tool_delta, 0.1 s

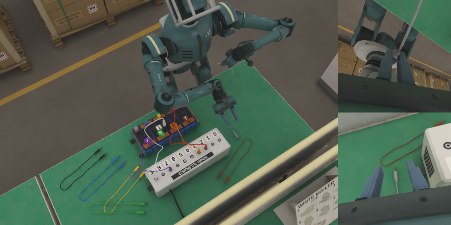R 264 1469 717, 44 61 -65, -84 3 -54, 44. L 237 1400 1034, -44 86 26, -57 -4 -82, 10. Base. Camera 1617, -4 88 47, 100 4 0

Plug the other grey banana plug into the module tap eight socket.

R463485534499503499500 L501507493497500497490 B500500500
